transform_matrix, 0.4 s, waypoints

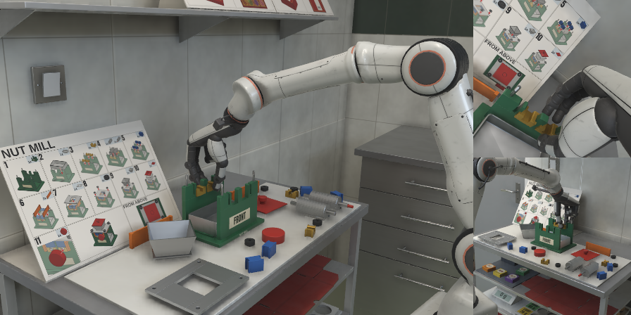R 737 112 119, 4 -8 -100, 99 15 2, 30, tips 21 40 177, 34 92 178, 9 92 178, -14 58 86, -31 56 78. Base. Camera -190 907 530, 69 -67 -27, -69 -72 2
matrix: -0.146 0.989 0.036 0.737 0.986 0.148 -0.080 0.112 -0.085 0.024 -0.996 0.119; gripper: 0.030; thumb: 0.021 0.040 0.177; index: 0.034 0.092 0.178; middle: 0.009 0.092 0.178; ring: -0.014 0.058 0.086; little: -0.031 0.056 0.078
base: 0.000 0.000 0.000

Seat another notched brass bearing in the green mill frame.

matrix: -0.154 0.987 0.035 0.732 0.984 0.157 -0.080 0.110 -0.085 0.022 -0.996 0.157; thumb: 0.021 0.041 0.177; index: 0.033 0.092 0.178; middle: 0.009 0.091 0.177; ring: -0.014 0.057 0.093; little: -0.029 0.055 0.083
